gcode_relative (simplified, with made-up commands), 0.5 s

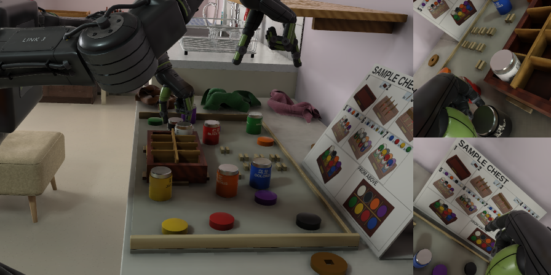R 579 -181 1072, 0 0 -100, 100 0 0, 72, tips 15 -12 123, 15 105 124, 6 43 75, -10 40 66, -21 39 60. L 436 165 842, -1 0 -100, -86 51 1, 28, tips 15 -17 124, 15 -76 126, 6 -44 74, -10 -40 66, -22 -39 60. Base. Camera 347 -1031 1208, 14 94 -32, 99 -12 6

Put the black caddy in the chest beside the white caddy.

T1 G91 G1 X0.0 Y0.0 Z0.0 A0.0 B0.0 C0.0 S71.9
T2 G91 G1 X0.0 Y0.0 Z0.0 A0.0 B0.0 C0.0 S10.7
T2 M100 (thumb) 1.1 -10.3 -1.9
T2 M100 (index) 1.1 10.7 -2.8
T2 M100 (middle) 0.0 0.0 -3.1
T2 M100 (ring) 0.0 0.1 -2.5
T2 M100 (little) 0.5 0.1 -2.5
